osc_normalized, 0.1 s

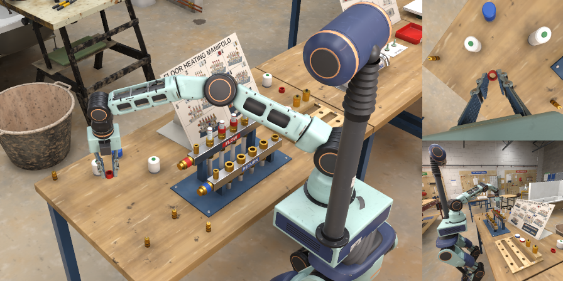R 612 378 87, 13 -6 -99, -52 -86 -1, 25. Base. Camera -569 1048 1253, 57 -54 -62, -69 -72 0

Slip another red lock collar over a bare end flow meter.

[-0.065, -0.103, 0.107, 0.001, 0.001, -0.030, 0.99, 0.000, 0.000, 0.000]
